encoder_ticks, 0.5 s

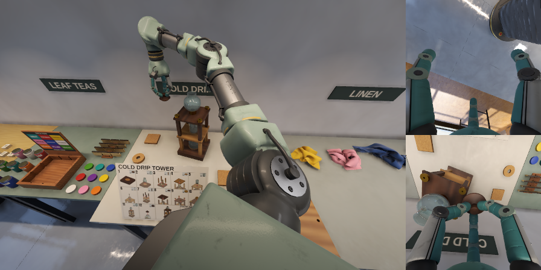R joints 112 47 -106 50 146 -126 40, 569 -485 470, -2 0 -100, 100 10 -2, 15, tips 0 -14 146, 16 8 146, -12 8 146. L joints 110 26 68 127 34 108 80, 96 540 450, 0 0 -100, 0 -100 0, 142, tips 0 82 147, 71 -41 147, -71 -41 147. Torso joints 496. Base. Head -57 43. Camera 72 -69 776, 40 -61 -69, -84 -55 0
3324,2582,842,2612,3705,615,2508,15,0,-14,146,16,8,146,-12,8,146,3304,2341,2824,3491,2430,3274,2954,142,0,82,147,71,-41,147,-71,-41,147,496,0,0,2048,1402,2540

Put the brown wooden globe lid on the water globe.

3382,2693,847,2562,3708,499,2314,0,0,-10,145,11,6,144,-9,4,144,3304,2340,2823,3490,2428,3275,2955,142,0,82,147,71,-41,147,-71,-41,147,495,0,0,2048,1403,2540
